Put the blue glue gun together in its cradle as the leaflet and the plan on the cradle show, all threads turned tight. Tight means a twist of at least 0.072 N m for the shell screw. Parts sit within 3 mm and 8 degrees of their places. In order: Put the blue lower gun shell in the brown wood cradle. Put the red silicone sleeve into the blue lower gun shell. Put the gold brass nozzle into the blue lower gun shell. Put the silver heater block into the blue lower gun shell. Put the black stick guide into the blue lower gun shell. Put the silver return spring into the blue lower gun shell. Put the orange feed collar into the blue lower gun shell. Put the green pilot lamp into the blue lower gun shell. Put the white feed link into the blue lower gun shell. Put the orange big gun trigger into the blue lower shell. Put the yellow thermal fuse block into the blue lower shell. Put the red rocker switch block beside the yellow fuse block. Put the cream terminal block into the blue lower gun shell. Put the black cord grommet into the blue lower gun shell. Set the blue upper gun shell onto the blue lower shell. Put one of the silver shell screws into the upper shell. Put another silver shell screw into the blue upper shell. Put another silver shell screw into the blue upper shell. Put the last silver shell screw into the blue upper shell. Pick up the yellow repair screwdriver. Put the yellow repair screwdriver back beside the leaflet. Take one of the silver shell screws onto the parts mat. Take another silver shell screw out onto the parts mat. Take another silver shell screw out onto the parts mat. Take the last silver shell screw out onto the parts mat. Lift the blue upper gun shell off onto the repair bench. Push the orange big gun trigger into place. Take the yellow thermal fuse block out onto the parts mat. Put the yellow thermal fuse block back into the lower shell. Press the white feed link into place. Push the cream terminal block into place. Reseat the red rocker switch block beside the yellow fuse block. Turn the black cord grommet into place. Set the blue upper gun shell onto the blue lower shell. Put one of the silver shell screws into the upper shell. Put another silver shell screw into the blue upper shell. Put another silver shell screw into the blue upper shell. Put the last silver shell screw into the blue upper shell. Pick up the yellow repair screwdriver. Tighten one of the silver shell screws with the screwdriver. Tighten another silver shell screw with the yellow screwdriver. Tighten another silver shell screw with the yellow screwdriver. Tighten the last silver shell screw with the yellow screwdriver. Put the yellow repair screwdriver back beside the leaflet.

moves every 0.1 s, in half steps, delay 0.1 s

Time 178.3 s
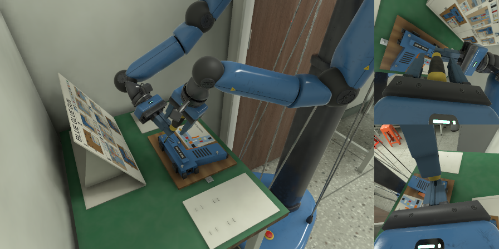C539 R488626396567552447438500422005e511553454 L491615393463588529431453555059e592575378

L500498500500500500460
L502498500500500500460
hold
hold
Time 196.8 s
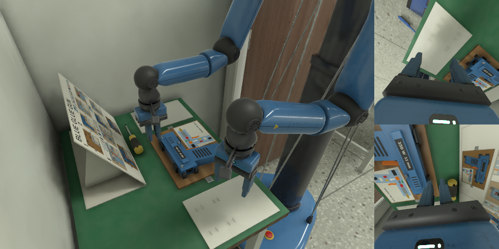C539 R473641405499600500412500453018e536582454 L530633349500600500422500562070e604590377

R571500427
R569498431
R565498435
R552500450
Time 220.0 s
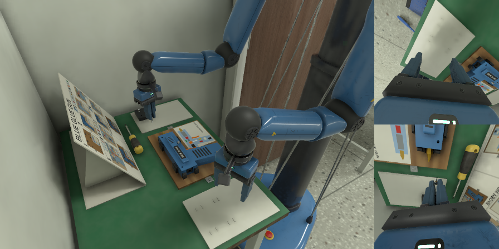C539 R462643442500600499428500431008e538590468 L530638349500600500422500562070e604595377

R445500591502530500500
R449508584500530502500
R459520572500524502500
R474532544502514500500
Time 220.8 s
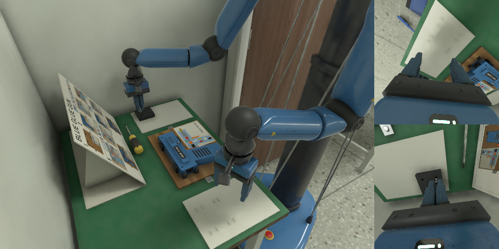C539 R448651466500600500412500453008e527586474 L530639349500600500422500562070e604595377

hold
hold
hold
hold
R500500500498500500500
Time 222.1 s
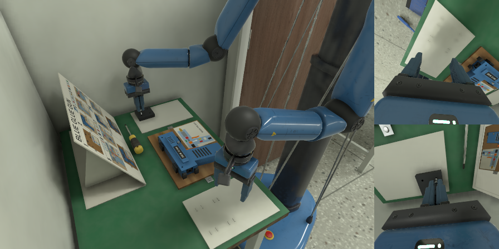C539 R448652465500600498412500453008e527586474 L530638349500600500422500562070e604595377

R500510500
R500510500
R500510500
R500510500
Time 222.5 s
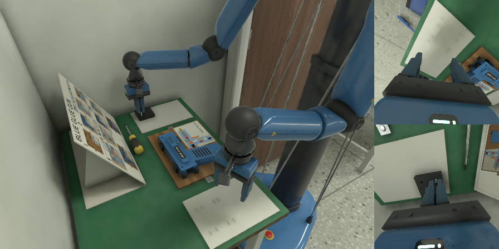C539 R448654465500600498412500453008e527586474 L530638349500600500422500562070e604595377

R500510500
R500510500
R500506500
hold
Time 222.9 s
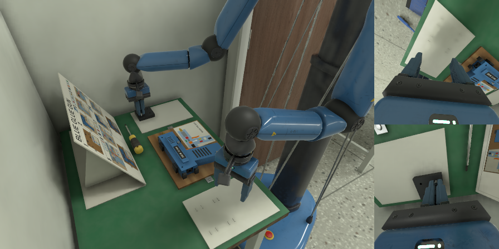C539 R448657465500600498412500453008e527586474 L530638349500600500422500562070e604595377

hold
R502500500500500500510
hold
hold
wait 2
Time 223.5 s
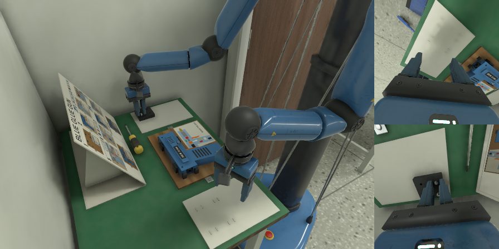C539 R448657465500600498412499453018e527586474 L530638349500600500422500562070e604595377

hold
hold
hold
hold
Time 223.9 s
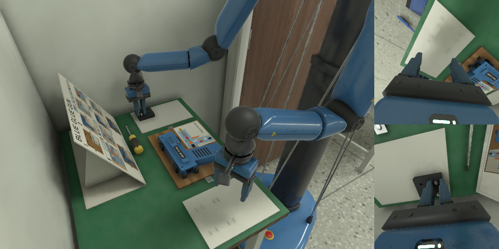C539 R448657465500600498412499453018e527586474 L530638349500600500422500562070e604595377

hold
hold
hold
hold
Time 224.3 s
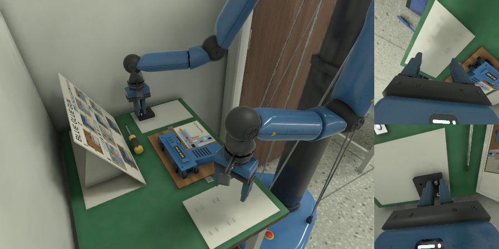C539 R448657465500600498412499453018e527586474 L530638349500600500422500562070e604595377

hold
hold
hold
hold
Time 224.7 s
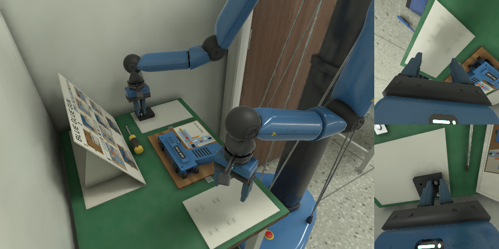C539 R448657465500600498412499453018e527586474 L530638349500600500422500562070e604595377

hold
R500474500
R502448498500498500500
R516438482500484500500
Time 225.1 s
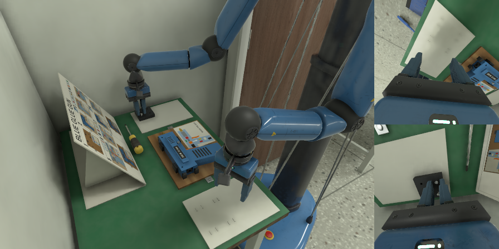C539 R448654465500600498412499453018e527586474 L530639349500600500422500562070e604595377

R536442462500468500500
R553464439500450498500
R567488423500436498500
R573498417500430500500
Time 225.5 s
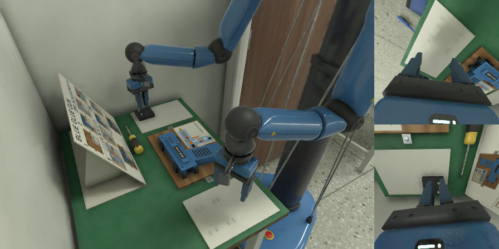C539 R455643458500600498425499434018e533589472 L530638349500600500422500562070e604595377

R571500417500428500500
R571502419500428498500
R573502419500430498500
R571500417500430500500
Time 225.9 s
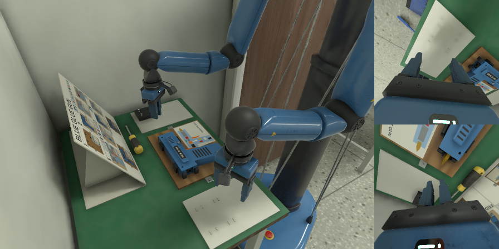C539 R471643439501600500471500404018e544592469 L530638349500600500422500562070e604595377

R571500417498430500500
R569500419498432498500
R565502425500436498500
R545512446498454500500
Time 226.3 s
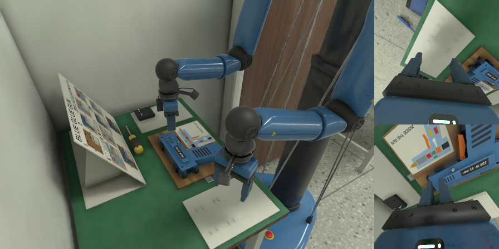C539 R487643421501600500524500403018e551593467 L530638349500600500422500562070e604595377

R524524472498476502500
R510518490498490502500
hold
R500500500
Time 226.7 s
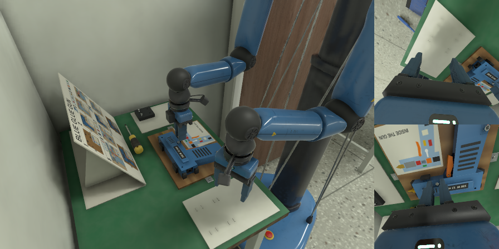C539 R494646413500600500546500411018e553594467 L530639349500600500422500562070e604595377

hold
hold
hold
hold
R498508500
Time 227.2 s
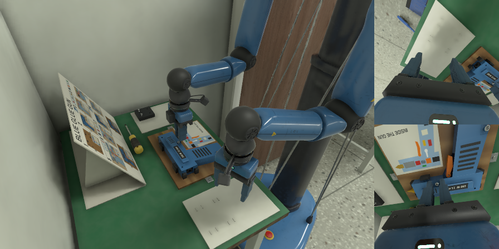C539 R494646413500600500546500411018e554594467 L530639349500600500422500562070e604595377

R498516500500498500500
R500518500
R500516500
R500514500
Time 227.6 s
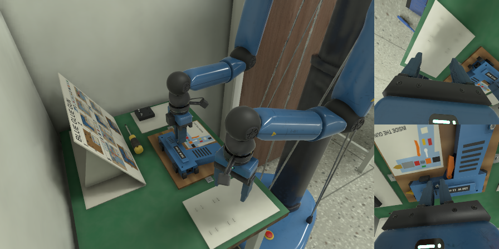C539 R494650413500600500547500412018e553594467 L530638349500600500422500562070e604595377

R500512500
R500506500
hold
R500500500500500500482
hold
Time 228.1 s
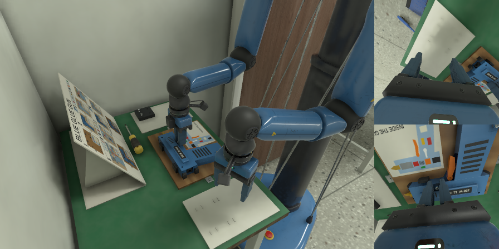C539 R494652413500600500547500412018e553594467 L530638349500600500422500562070e604595377

hold
hold
hold
hold
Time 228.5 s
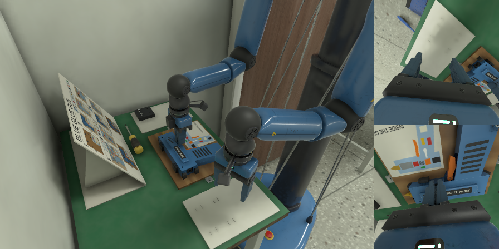C539 R494652413500600500547500412008e553594467 L530638349500600500422500562070e604595377

hold
hold
R502498502
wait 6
R502498500
hold
hold
hold
R504498502
hold
hold
